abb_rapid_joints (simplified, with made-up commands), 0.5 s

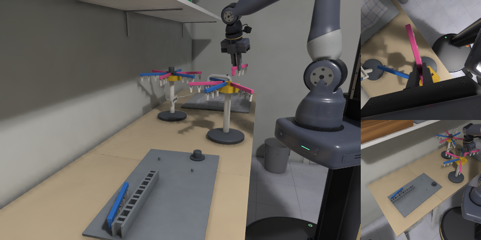R joints 55 13 98 -20 70 96, 207 -331 1059, -27 -18 -95, -60 80 2, 11. Torso joints 508. Base. Camera 745 665 1178, -26 -91 -31, -96 27 0
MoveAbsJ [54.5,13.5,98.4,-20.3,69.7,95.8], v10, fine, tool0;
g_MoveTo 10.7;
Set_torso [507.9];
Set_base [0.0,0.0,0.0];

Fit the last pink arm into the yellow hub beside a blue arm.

MoveAbsJ [55.6,16.5,99.5,-22.3,66.3,101.4], v60, fine, tool0;
g_MoveTo 0.0;
Set_base [0.1,0.1,0.0];
